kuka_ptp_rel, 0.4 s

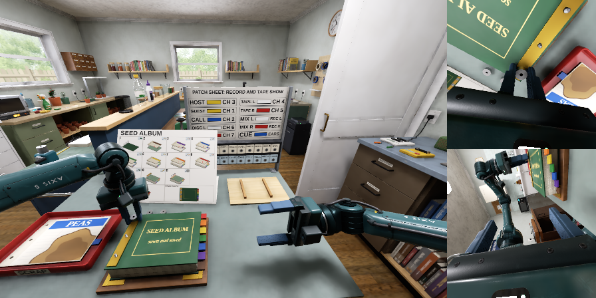R joints 82 70 -105 115 2 45 -23, 369 -109 148, -3 100 -6, -1 -6 -100, 96. L joints 86 53 -85 101 -91 93 70, 467 252 82, 0 -1 -100, -37 93 -1, 20. Torso joints 370. Base. Camera 120 -4 470, 90 -4 -43, -4 -100 0

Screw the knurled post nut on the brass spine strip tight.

R: PTP_REL {A1 -0.06, A2 0.07, A3 -0.01, A4 0.07, A5 0.00, A6 0.00, A7 -0.12}
L: PTP_REL {A1 -0.66, A2 -0.10, A3 0.80, A4 0.27, A5 -0.62, A6 0.36, A7 -51.07}
L: GRIP(14.0)
